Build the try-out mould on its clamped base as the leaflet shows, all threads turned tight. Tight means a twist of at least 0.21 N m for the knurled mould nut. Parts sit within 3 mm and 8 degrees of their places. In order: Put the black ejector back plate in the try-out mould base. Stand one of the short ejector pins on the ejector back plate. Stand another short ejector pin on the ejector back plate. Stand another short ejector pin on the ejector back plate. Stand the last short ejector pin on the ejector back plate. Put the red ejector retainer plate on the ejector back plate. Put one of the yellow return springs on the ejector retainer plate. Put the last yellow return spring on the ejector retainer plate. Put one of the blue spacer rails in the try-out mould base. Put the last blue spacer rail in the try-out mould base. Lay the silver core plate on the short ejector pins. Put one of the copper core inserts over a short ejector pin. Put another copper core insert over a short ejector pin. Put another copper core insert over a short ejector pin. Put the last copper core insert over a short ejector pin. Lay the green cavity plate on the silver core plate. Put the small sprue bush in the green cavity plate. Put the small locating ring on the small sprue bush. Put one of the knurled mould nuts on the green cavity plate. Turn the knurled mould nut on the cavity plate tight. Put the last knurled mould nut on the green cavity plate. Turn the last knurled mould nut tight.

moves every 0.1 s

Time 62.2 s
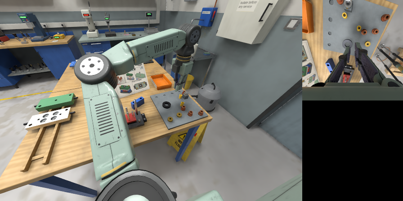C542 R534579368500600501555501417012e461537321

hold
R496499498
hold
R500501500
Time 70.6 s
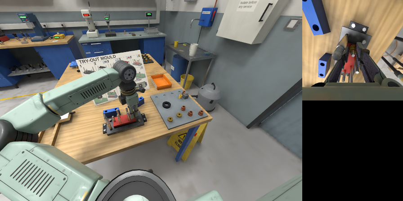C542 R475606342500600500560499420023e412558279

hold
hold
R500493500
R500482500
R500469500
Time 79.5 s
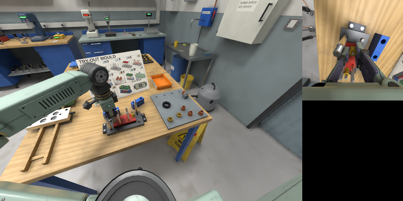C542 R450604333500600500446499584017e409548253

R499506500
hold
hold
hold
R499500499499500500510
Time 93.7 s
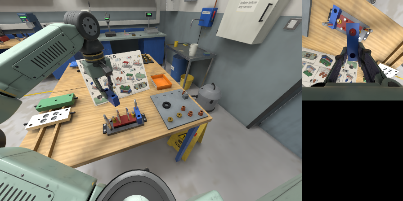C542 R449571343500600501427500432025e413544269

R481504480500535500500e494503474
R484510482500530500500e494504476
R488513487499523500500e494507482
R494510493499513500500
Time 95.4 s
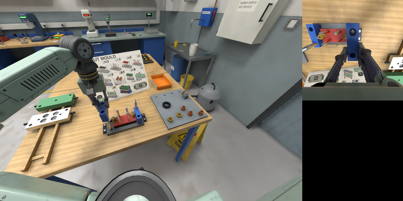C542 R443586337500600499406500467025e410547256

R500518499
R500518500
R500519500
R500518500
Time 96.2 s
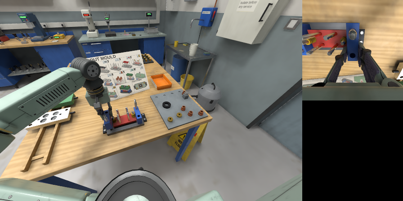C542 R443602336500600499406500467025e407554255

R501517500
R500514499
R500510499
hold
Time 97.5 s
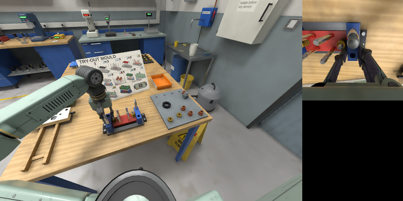C542 R443608337500600499406500467031e406558255

hold
R500495500
R500484500
R498472500500499500500
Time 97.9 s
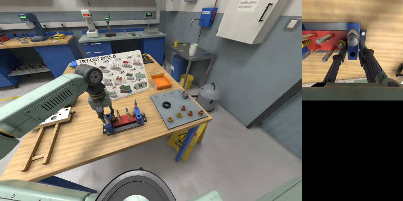C542 R443605337500600499406500467033e407556255

R493461500500497500500
R483459501501491500540
R465470502501481500540
R451486502500473500540
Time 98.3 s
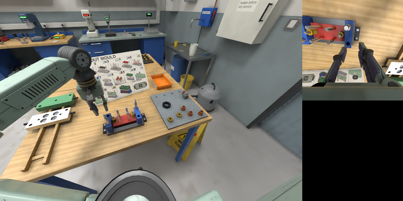C542 R436591337500600500411500454036e408550253

R442497503500469500540
R442504503500469500540
R442508504500468500540
R442509504500468501540e501498500
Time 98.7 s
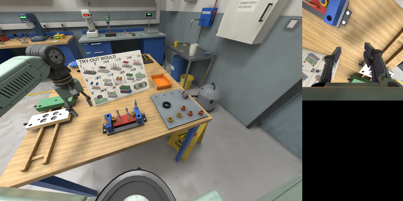C542 R412591338501600500439501421069e409550250

R441509504500468501540
R440509503500468501532
R441510503500468501500
R442511504500469501500
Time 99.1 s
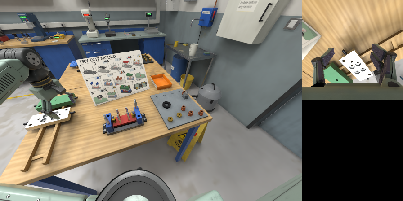C542 R388594340501600500480500402104e409550254

R444512504500470502500
R448514504501472502500
R452515503501474502500
R460517502500478501500
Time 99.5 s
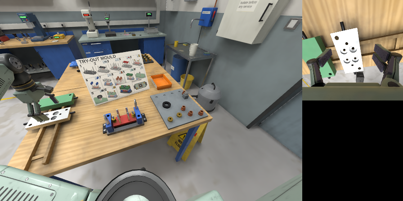C542 R366599341501600500521500402110e408554262

R470520502500484501500
R482519502500490501500
R491512501
hold
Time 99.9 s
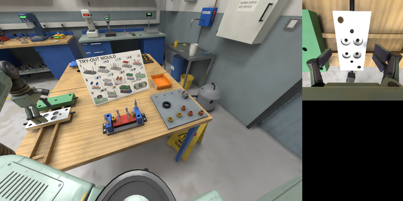C542 R358606341501600500537500407110e408558268

hold
hold
R499508501
R498517502
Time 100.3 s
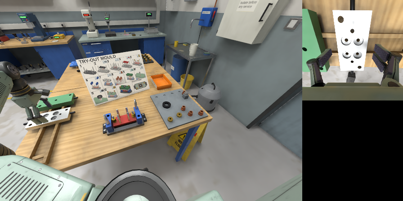C542 R357607342500600500536500407110e408558268

R499523501
R500521501500500500468
R500513500
R500506500
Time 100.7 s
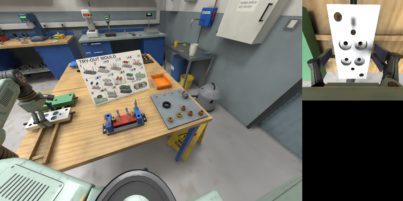C542 R357615342501600500536500407106e407562267

hold
hold
hold
hold
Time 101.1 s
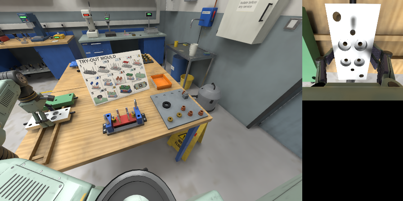C542 R357615342500600500536500407090e407562267

hold
R502487500
R505474500
R514458500
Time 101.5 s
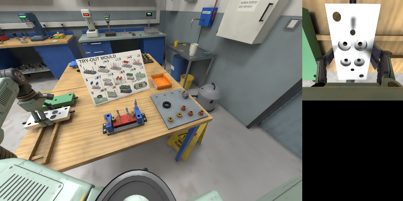C542 R358611342501600500536500407090e408560266

R523448499
R531448499
R536451498
R542457498500501500500
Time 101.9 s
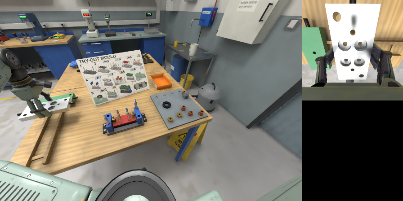C542 R370592341500600500536500407090e410550262

R545463498
R551470498
R553476498
R556481498
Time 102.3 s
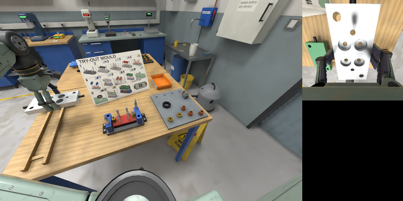C542 R389581341499600500536501407090e412542255

R557485498500501499500
R556489497e506486491
R558492497500501499500e502495495
R558494498e499502500
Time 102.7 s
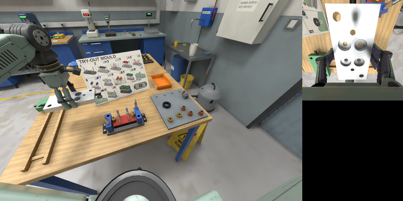C542 R412577340499600500535500406090e414537251

R558496498
R558497498500501499500
R557497498e501499511
R557497498e498506516
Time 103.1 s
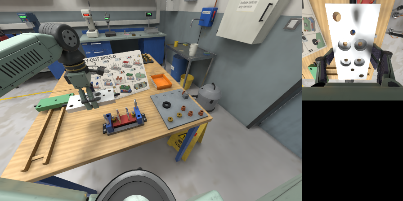C542 R436577339499600500535501406090e414537253

R553499498e500502517
R549502498500501499500e504496515
R545505498e502501518
R535510499e497512519
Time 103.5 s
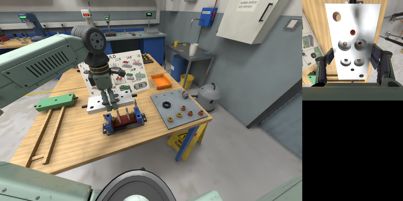C542 R456579338499600500534500406090e415537260

R524513500e496514516
R512509500e497508508
Re499502502
hold
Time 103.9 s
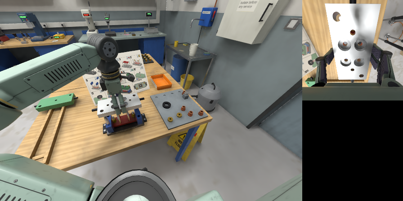C542 R463584338500600500534500406090e413541264

hold
R501499500
R501502499
R501506499
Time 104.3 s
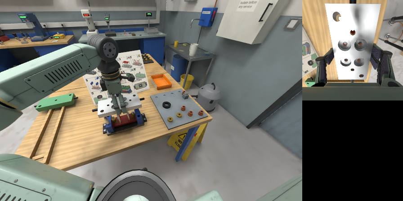C542 R463584338500600500534500406090e413542264

R500507499
R500510500
R501513500
R501515500
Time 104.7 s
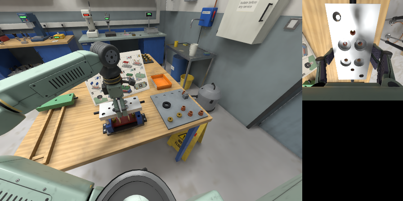C542 R463590338500600500534500406090e412544264

R500515499
R500516499
R500516499
R500515499
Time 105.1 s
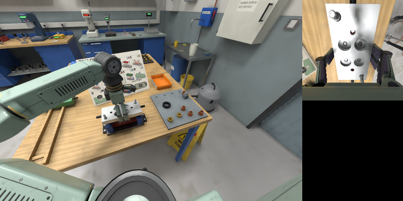C542 R463598338500600500533500406090e411548264

R501513500500500500500
R501510499
R500506499
hold
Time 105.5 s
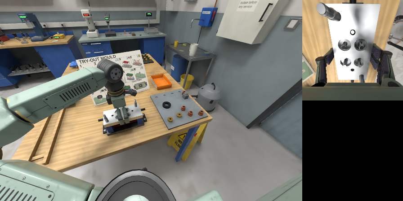C542 R463603338500600500533500406090e410550264

hold
hold
R500497500500500500500
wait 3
R500500500500500500510
hold
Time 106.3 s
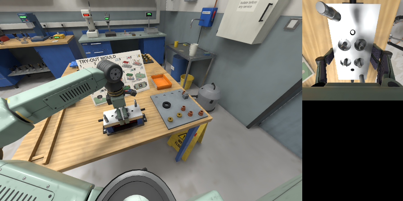C542 R463603338501600500533500406090e410550265

hold
hold
R500495499
R500484499
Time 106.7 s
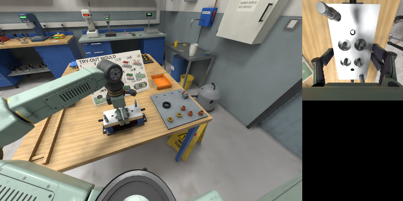C542 R463603338501600500533500406100e410550264

R503472500500499501500
R510461503500495501500
R520459506500490500500
R533464509500484500500e515481527
